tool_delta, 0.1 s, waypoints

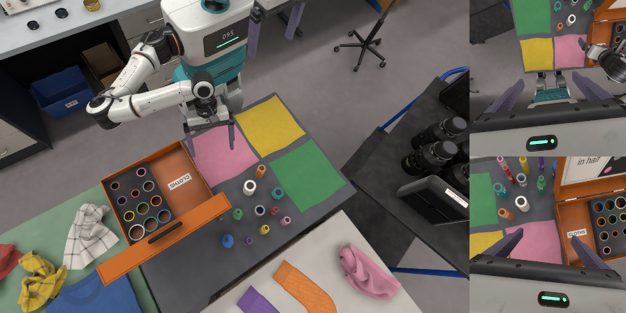R -43 799 362, 8 94 -34, -98 0 -22, 128. L 127 510 563, 0 100 0, -82 0 -58, 128. Base. Camera 1849, 4 92 39, 100 -5 0

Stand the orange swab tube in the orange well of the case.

R500496502500498498500 L500500500 B500500500
